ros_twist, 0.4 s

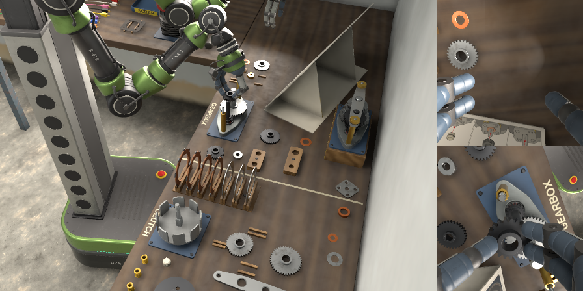R 481 -116 974, -3 1 -100, -82 57 3, 22, tips 0 -20 143, 12 19 146, -12 20 146. L 619 316 978, 0 0 -100, 42 91 0, 67, tips 0 43 145, 12 -42 147, -12 -42 147. Base. Camera 548 -1189 1863, -7 69 -72, 100 9 -1

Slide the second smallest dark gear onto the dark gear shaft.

right_twist: {linear: {x: -0.010, y: 0.015, z: -0.024}, angular: {x: 0.00, y: 0.00, z: 0.09}}
right_gripper: {position: 0.008}
right_thumb: {thumb_x: 0.000, thumb_y: 0.000, thumb_z: 0.000}
right_index: {index_x: 0.000, index_y: 0.000, index_z: 0.000}
right_middle: {middle_x: 0.000, middle_y: 0.000, middle_z: 0.000}
left_twist: {linear: {x: 0.000, y: 0.001, z: 0.000}, angular: {x: 0.00, y: 0.00, z: 0.00}}
left_gripper: {position: 0.067}
left_thumb: {thumb_x: 0.000, thumb_y: 0.000, thumb_z: 0.000}
left_index: {index_x: 0.000, index_y: 0.000, index_z: 0.000}
left_middle: {middle_x: 0.000, middle_y: 0.000, middle_z: 0.000}
cmd_vel: {linear: {x: 0.000, y: 0.000}, angular: {z: 0.000}}
